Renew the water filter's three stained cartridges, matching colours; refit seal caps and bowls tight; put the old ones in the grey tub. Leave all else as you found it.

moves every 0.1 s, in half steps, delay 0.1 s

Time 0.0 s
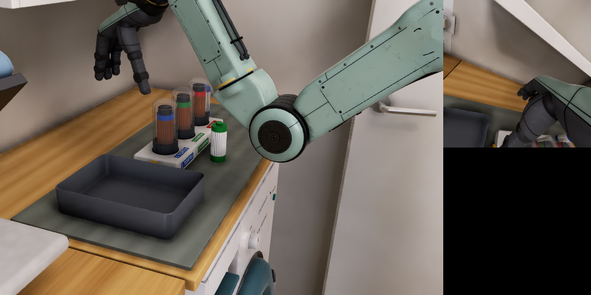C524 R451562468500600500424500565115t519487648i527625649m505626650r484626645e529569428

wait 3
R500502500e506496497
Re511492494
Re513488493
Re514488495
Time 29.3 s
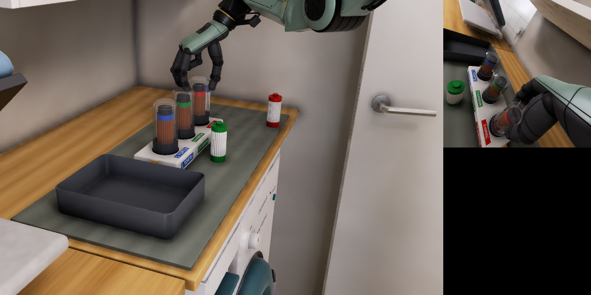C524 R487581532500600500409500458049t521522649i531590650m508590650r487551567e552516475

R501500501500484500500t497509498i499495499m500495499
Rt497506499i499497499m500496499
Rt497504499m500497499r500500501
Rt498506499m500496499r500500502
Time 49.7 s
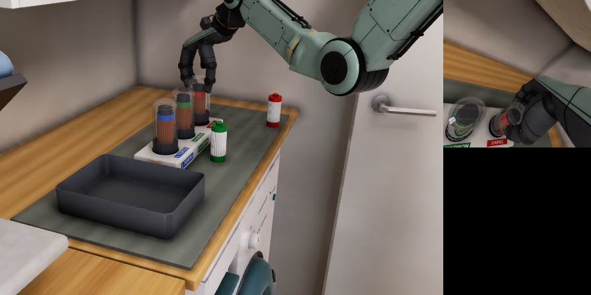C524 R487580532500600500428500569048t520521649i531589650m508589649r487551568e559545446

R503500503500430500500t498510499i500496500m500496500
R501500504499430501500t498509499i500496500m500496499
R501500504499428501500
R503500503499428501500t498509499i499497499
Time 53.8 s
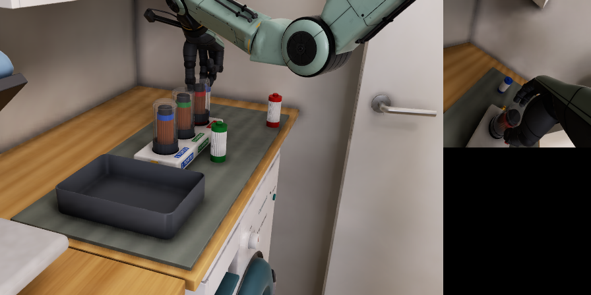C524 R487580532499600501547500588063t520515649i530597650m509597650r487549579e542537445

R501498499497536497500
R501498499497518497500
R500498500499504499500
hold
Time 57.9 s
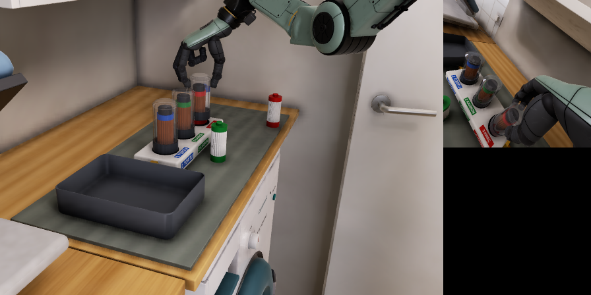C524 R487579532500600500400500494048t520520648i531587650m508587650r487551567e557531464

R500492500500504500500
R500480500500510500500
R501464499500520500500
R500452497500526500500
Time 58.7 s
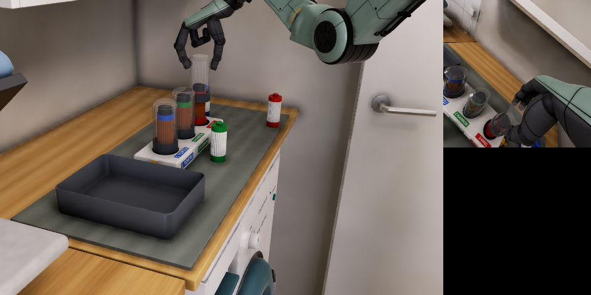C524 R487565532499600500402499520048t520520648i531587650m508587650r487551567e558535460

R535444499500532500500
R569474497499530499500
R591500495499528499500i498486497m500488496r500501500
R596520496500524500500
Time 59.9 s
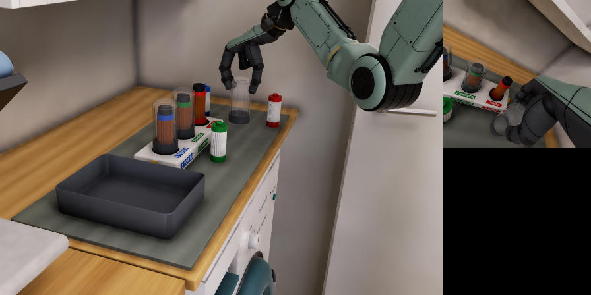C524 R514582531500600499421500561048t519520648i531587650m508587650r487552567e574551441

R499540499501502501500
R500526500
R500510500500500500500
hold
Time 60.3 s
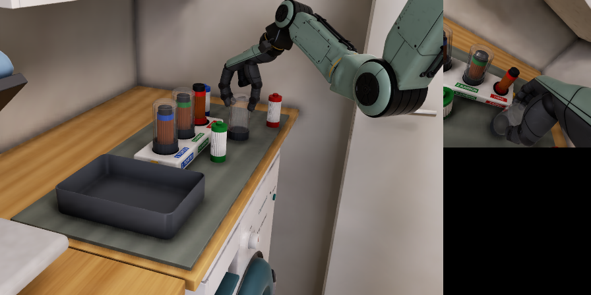C524 R514592530499600500421500562048t519520648i531587650m508587650r487552567e575552438

R500502500
hold
Rt502518497i498490498m500491497
Rt501506499i499497499m500497499
Rt500499500i500501500m500501500
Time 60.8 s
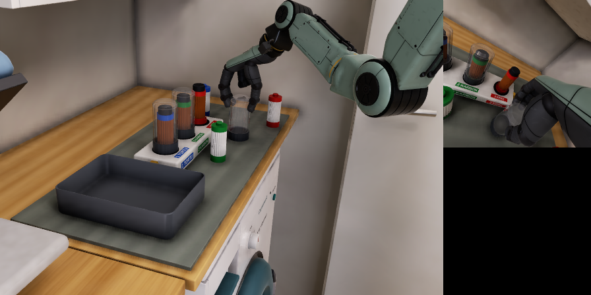C524 R514592530500600500421500562048t519520648i531587650m508587649r487552567e575552438

hold
Ri500501500m500501500
Rt500499500m500501500
Rt500498500i500503500m500503500
Rt500494500i500509500m500509500r500499503
Rt500494500i500510500m500509500r500499506
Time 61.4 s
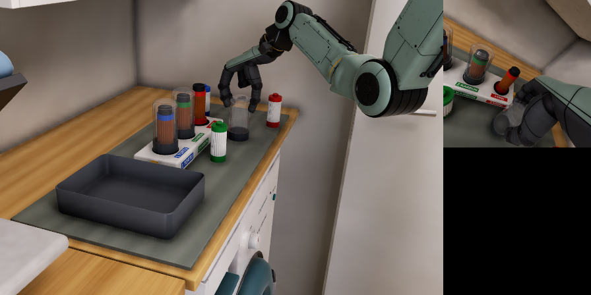C524 R514592530500600500421500562054t520517648i531590650m508590650r487552567e575552438

R500498500t500497500i500506500r500499506
Rt500501500r500499507
Rr500499506
Rr500498504
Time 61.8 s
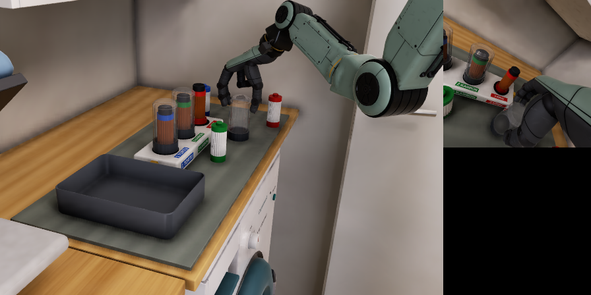C524 R514592530500600500421500562067t519513648i531599650m508599650r487550575e575552438

Rr500499502
R500498500
Rr500500501
R500496500
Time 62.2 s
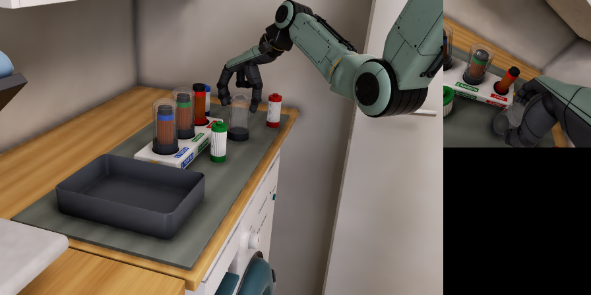C524 R514592530500600500421500562066t519514648i531599650m508599650r487548579e575552438

R500484500
R500466500
R499442501
R494424500500498500500
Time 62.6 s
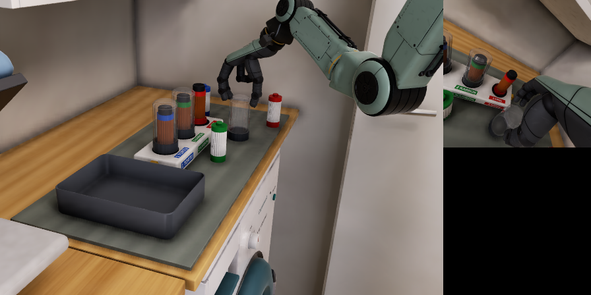C524 R514587530500600500421500562066t519514648i531599650m508599650r487548580e574552439

R476424501500496500500
R455438502500496500500
R431466503499496499500
R415492505499496499500
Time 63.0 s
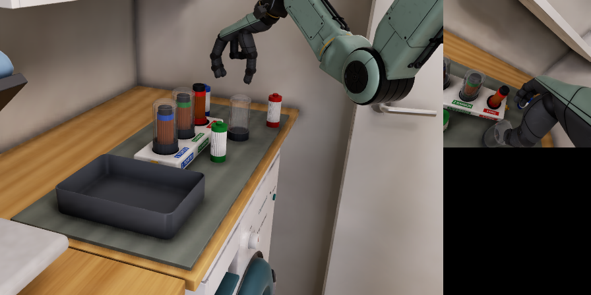C524 R507572531499600501420499560066t519514648i531599650m508599650r487548580e570549444

R414504503500496500500
R425504503501496501500
R446502502
R467500498501498501500
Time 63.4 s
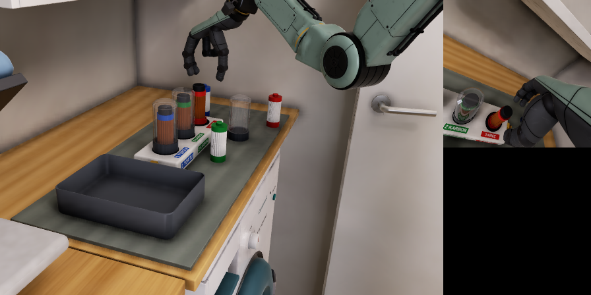C524 R490572532500600500418500557066t519514648i531599650m508599650r487548580e561543449

R486500500
hold
hold
hold
R499514499t500504500i500496500m500497500
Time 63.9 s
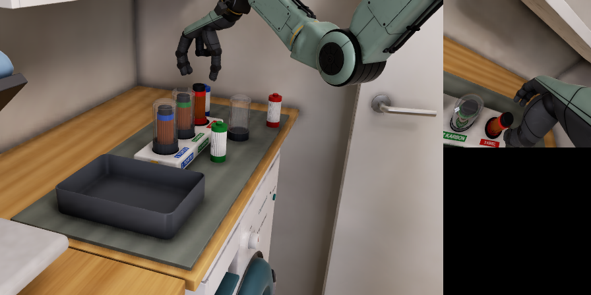C524 R487573532500600500418500557066t519514648i531599650m508599650r487548580e559542450

R497530500t500505500i500495500m500493500
R497542500t500505500i500495500m500495500
R500546500t500504500i500495500m500495500
R500548500t500504500i500495500m500495500
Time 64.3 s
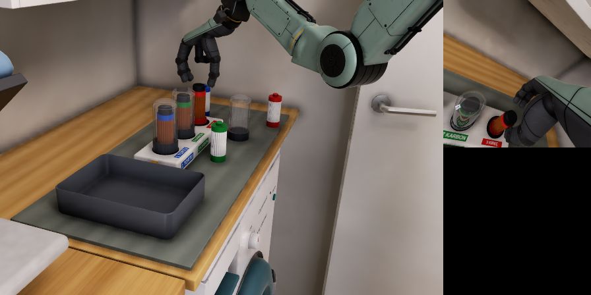C524 R487578532500600500418500557056t520518648i531594650m508594650r487548580e559543449

R500544500i500496500
R499532499t500499500i500499500m501500500
R500520497t500506500i500497500m500498500r500500499
R500510500t500501500i500499500m500499500r499500500
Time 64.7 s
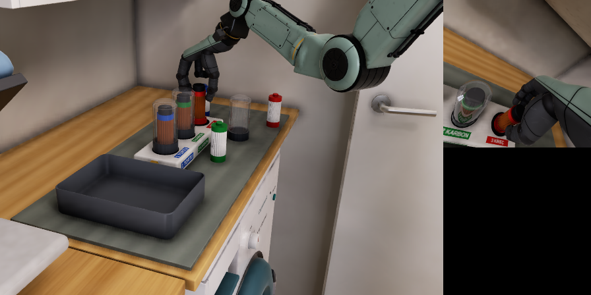C524 R487587532500600500418500557049t520521648i531589650m508589650r487548580e560544448

Rt500503500i500498500r499500500
Rt500499500i500501500r500500501
Rr501500500
Rt500501500i500498500m500499500
Rt500505500i500495500m500495500
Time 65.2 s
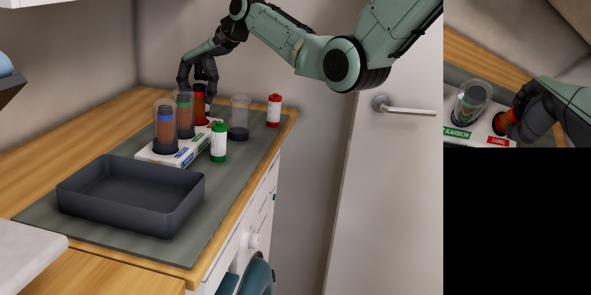C524 R487589532500600500418500557046t520523649i531588650m508588650r487548580e560544447

Ri500495500
Rt500504500i500495500m500495500
Rt500504500i500495500m500495500
Ri500495500m500495500
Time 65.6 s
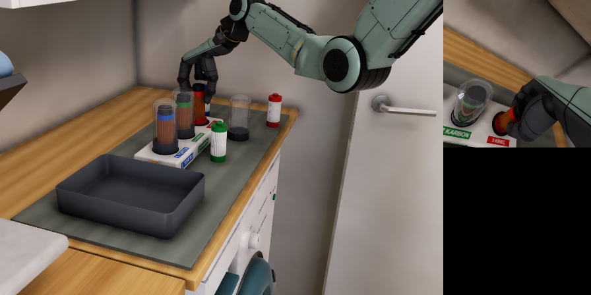C524 R487589532500600500418500557035t520528649i531582650m508582650r487548580e561544447

Rt500499500i500495500m500495500
Ri499500500m500495500
Rt500502500i500499500m499500500
Rt500510498i500497499m500499499r500500499
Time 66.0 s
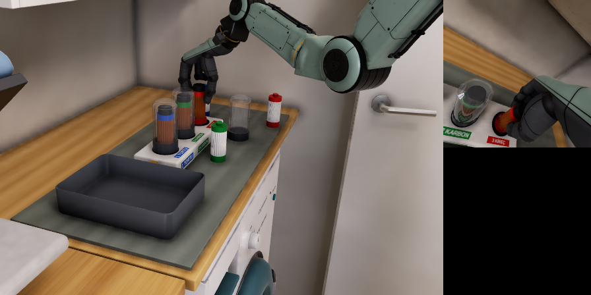C524 R486589532500600500418499557031t520527649i530579650m508577650r487548580e561544447

Rt501516497i499493498m500497498r500500496
Rt501512497i499494498
R500496500t501512497i499493498m500495498r500500496
R500484500r500500497
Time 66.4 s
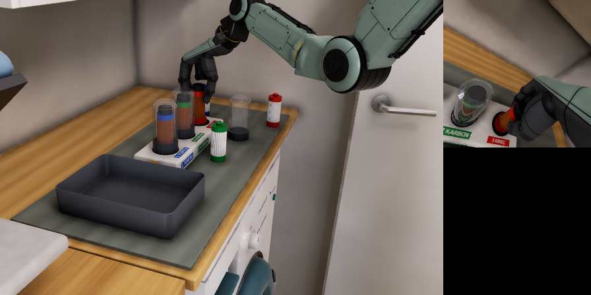C524 R487589532500600500418500557028t520531648i531578650m508578649r487548576e561544447

R499470499r500500497
R489450497500498500500t501513497i499492498m500494498r500500497
R470438495r500501497
R439452492499496499500t502514497r500501497
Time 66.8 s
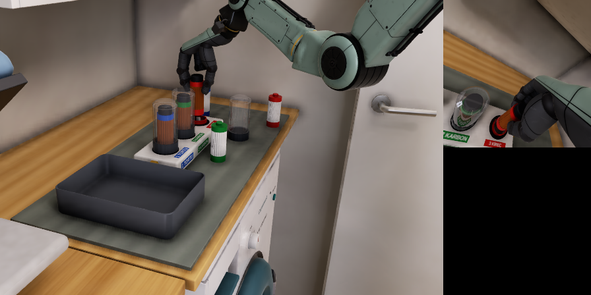C524 R485581532499600501417499556028t519531648i531578650m508578649r487549572e560543448

R415476485499492499500t502516497i498491498m499493498r500501497
R408494466500492500500t502517496
R416502445500494500500r499501498
R429506427500494500500i499490497m500493497r499502499
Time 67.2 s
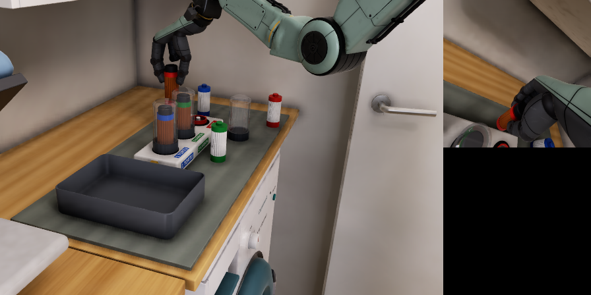C524 R467576526500600500415500552028t520531648i530578650m508577650r487550568e550538451

R440504419501494501500
R446504413500494503500
R450506412500492503500
R453506409500492500500
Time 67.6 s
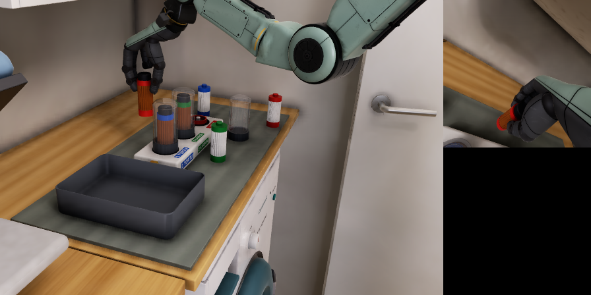C524 R454577509500600500412500548027t520531648i531578650m508577649r486552568e545539443

R457508408500494500500
R462506406499494501500
R466506405499492501500
R472506402500492500500
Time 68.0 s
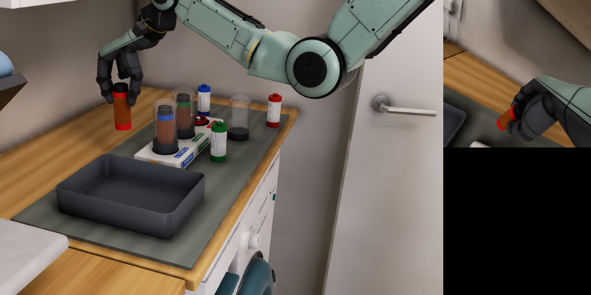C524 R444579488499600500410499544027t520531648i531578650m508577649r486552568e543543434

R479506401500494500500
R493506401499494499500
R510504404497492500500
R528504414499492501500
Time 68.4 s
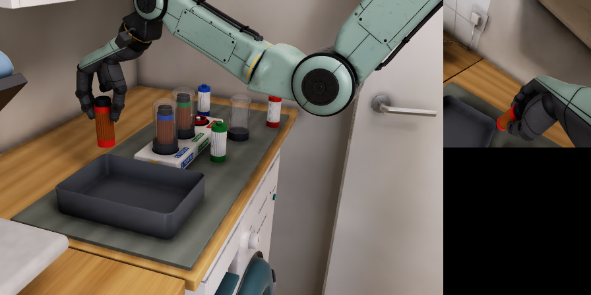C524 R441580466500600500408500539027t520531648i531578650m508577649r486552568e544547424

R539502428500494500500
R533502451499496499500
R520502469
R509502486
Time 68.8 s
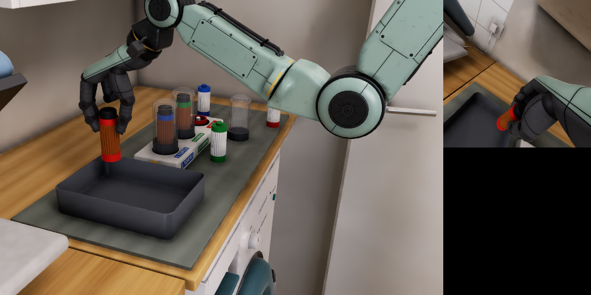C524 R447581452499600500406499535027t520531648i531578650m508577649r486552568e552552416

hold
hold
hold
hold
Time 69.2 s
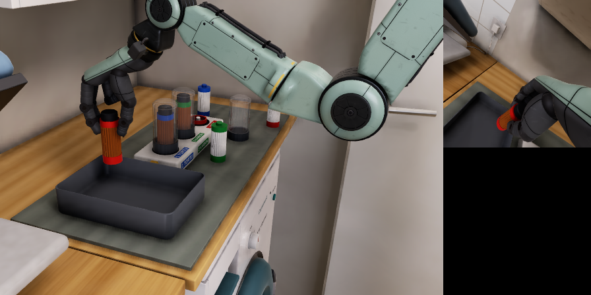C524 R448581451500600500406500535027t520531648i531578650m508577649r486552568e553553415

R501498501
hold
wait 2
R501514499
R501530499
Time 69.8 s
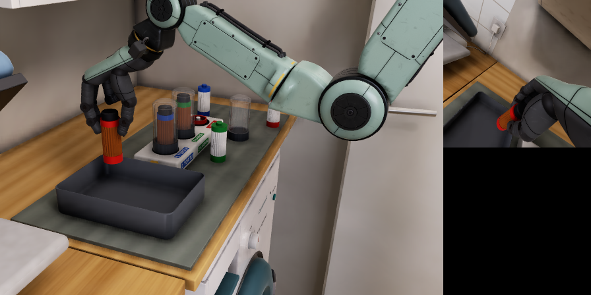C524 R448581452500600500406500535027t520531648i531578650m508577649r486552568e553553415

R500544500
R500548500
R501548501
R501544501
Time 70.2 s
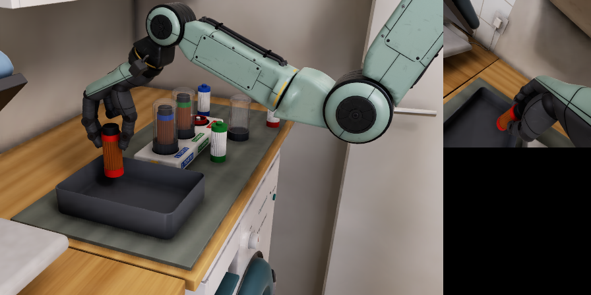C524 R448590451500600500406500535027t520531648i531578650m508577649r486552568e555554414

R500532500
R501520499
R501510499
hold
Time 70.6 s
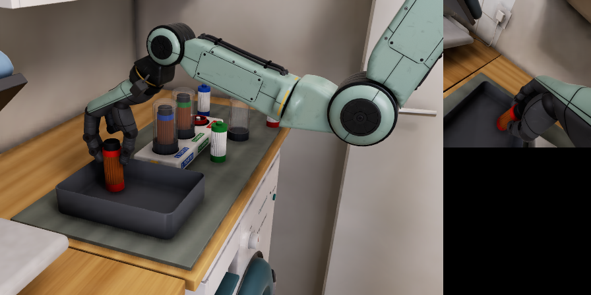C524 R448597451500600500406500535027t520531648i531578650m508577649r486552568e557554414

hold
Rt501509498i499495499m500497499
Rt499500500i500499500m500499500
Rt500499500i500501500m500501500
R500500500
Rt501500500i500501500m500501500
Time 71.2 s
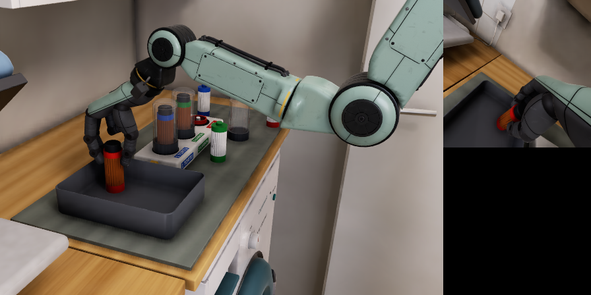C524 R448597451500600500406500535031t519529649i531579650m508578649r486552568e557554414

Rt500499500i500501500m500501500
Rt500496500i500506500m500506500r500500501
Rt500491500i500510500m500511500r500498505
Rt500494500r501497508
Rt500498500r501497508
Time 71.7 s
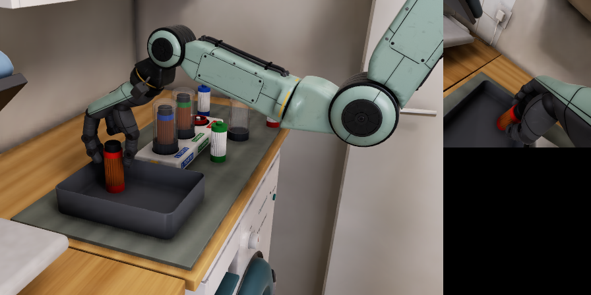C524 R448597451500600500406500535046t520522649i531587650m508587649r486550571e557554414

Rr500499506
Rr500500504
hold
hold
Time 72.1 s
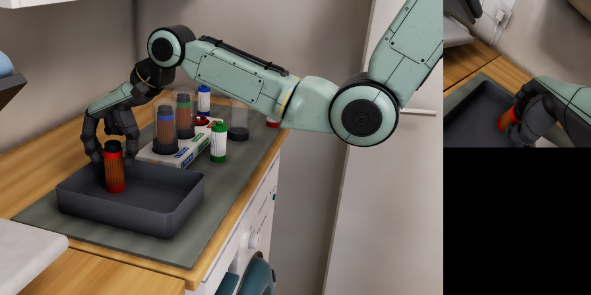C524 R448597451500600500406500535048t519522649i531590650m508590650r487548579e557554414

R500498500
hold
R500488500
R500472500
R501448501
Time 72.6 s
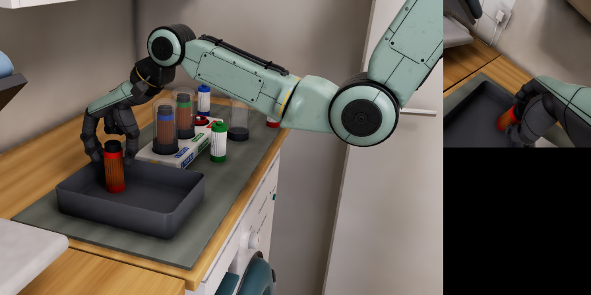C524 R448596451500600500406500535048t519522649i531590650m508590650r487548579e557554414

R503422503500502500500
R511406509500504500500
R525406520500506497500
R543420536500508497500
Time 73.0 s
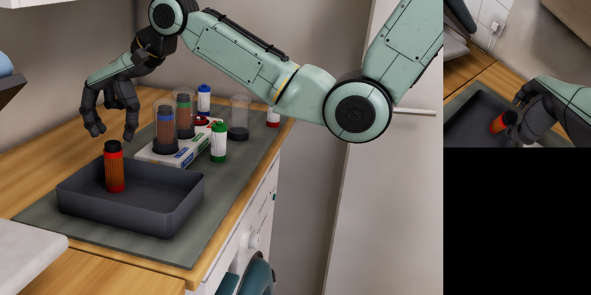C524 R449581452499600500407499537048t520522649i531590650m508590650r487548579e554553415

R562442552499508499500
R574464562499508499500
R580484565499508499500
R581498566499508499500
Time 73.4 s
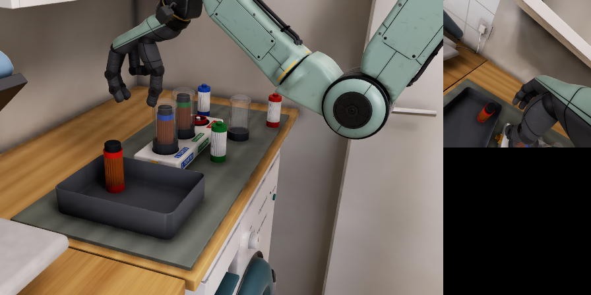C524 R462567462499600500409499542048t520522649i531590650m508590650r487548579e557554418

R583506568500508497500
R581508569501508499500
R580510567501508499500
R578510569500508497500
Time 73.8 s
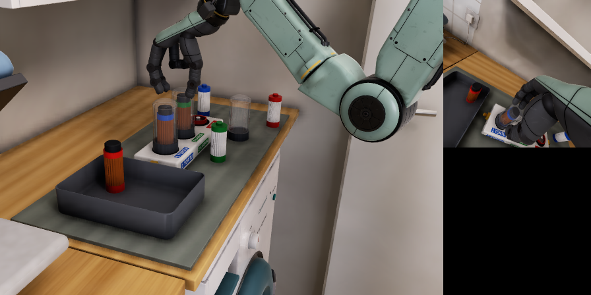C524 R482568479499600500412499548048t520522649i531590650m508590650r487548579e568556421

R577508570499508499500
R574508573500508500500
R571510576501508499500
R568510579501508499500
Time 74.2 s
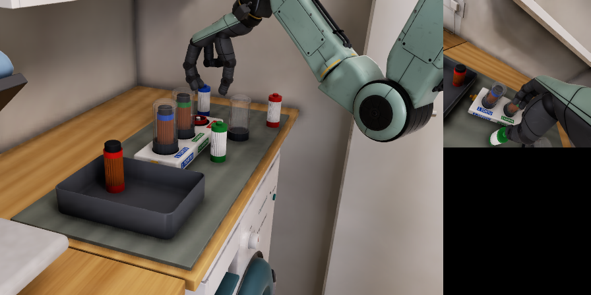C524 R497569492499600499415499553048t520522649i531590650m508590650r487548579e572557423

R565508581501508499500
R563508584501508499500
R560508587501508499500
R555510588501508499500
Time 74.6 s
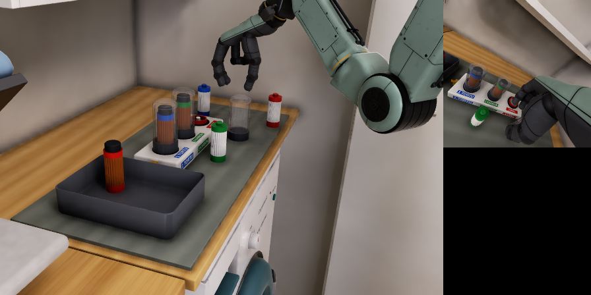C524 R512571510499600500418500557048t520522649i531590650m508590650r487548579e575555430

R555510588501510499500
R554508587500510500500
R553508588500508500500
R554510590501508499500
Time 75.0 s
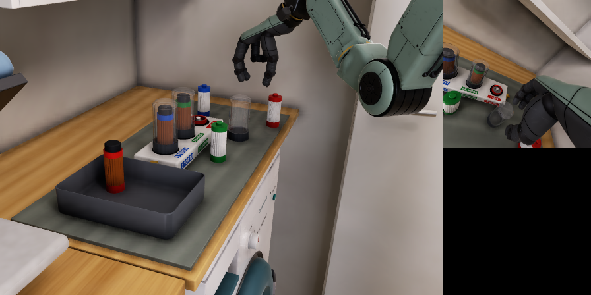C524 R524574529499600499422500563048t520522649i531590650m508590650r487548579e577552441

R553514588503508500500
R547522583503508500500
R543530573501508499500
R532532553
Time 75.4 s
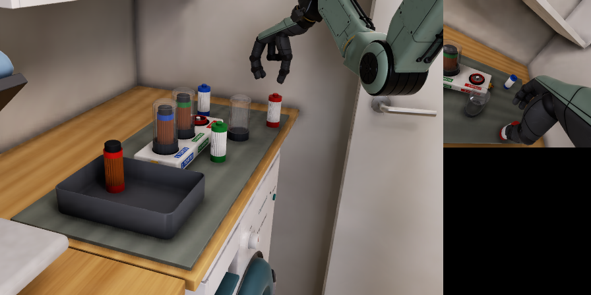C524 R536577548499600499426500567048t519522649i531590650m508590650r487548579e580546452

R517530528503504500500
R506522511
hold
hold
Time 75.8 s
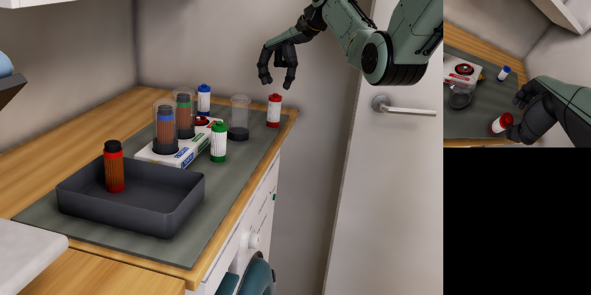C524 R541584557500600499428500569048t519522649i531590650m508590650r487548579e581544456

hold
hold
hold
hold
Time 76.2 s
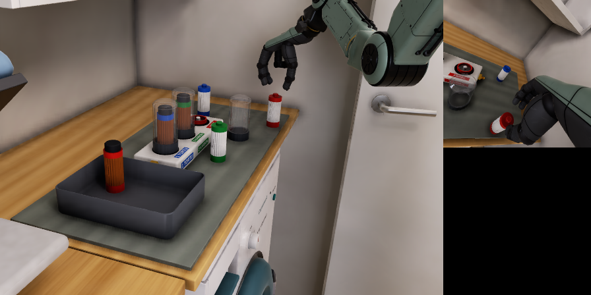C524 R541584556500600500428500569048t519522649i531590650m508590650r487548579e581544456

R499500499
hold
R499500499
hold
hold
